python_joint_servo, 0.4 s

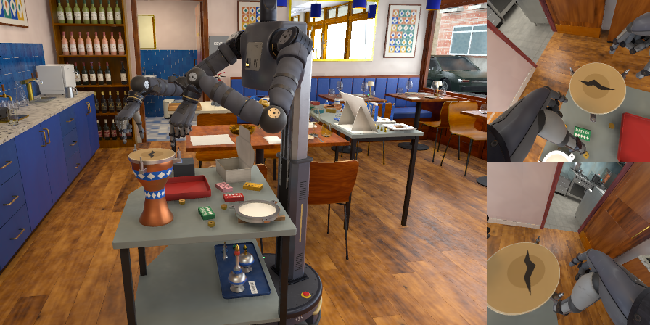R joints 52 17 -52 73 51 -61 8, 636 -25 326, -8 13 -99, 83 56 0, 54, tips 15 0 125, 15 94 126, 6 44 75, -10 40 66, -21 39 60. L joints 33 27 -40 113 32 -103 82, 488 112 346, -20 -38 -90, -81 -45 37, 62, tips 15 6 125, 15 -99 126, 6 -44 74, -10 -40 66, -22 -39 60. Torso joints 930. Base. Camera 921 1419 666, -45 -84 -30, -88 47 0
right.servo_j([0.900, 0.302, -0.905, 1.282, 0.899, -1.066, 0.140])
right.gripper.move(0.054)
right.move_thumb(0.015, 0.000, 0.125)
right.move_index(0.015, 0.094, 0.126)
right.move_middle(0.006, 0.044, 0.075)
right.move_ring(-0.010, 0.040, 0.066)
right.move_little(-0.021, 0.039, 0.060)
left.servo_j([0.584, 0.476, -0.691, 1.967, 0.567, -1.793, 1.438])
left.gripper.move(0.062)
left.move_thumb(0.015, 0.006, 0.125)
left.move_index(0.015, -0.099, 0.126)
left.move_middle(0.006, -0.044, 0.074)
left.move_ring(-0.010, -0.040, 0.066)
left.move_little(-0.022, -0.039, 0.060)
torso.move(0.930)
base.move(0.000, 0.000, 0.000)

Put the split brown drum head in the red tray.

right.servo_j([0.883, 0.292, -0.910, 1.255, 0.891, -1.035, 0.124])
right.move_thumb(0.015, -0.001, 0.125)
right.move_index(0.015, 0.094, 0.125)
right.move_ring(-0.010, 0.040, 0.067)
left.servo_j([0.559, 0.479, -0.702, 1.947, 0.547, -1.752, 1.431])
left.move_thumb(0.015, 0.005, 0.125)
left.move_index(0.015, -0.098, 0.125)
left.move_little(-0.021, -0.039, 0.059)
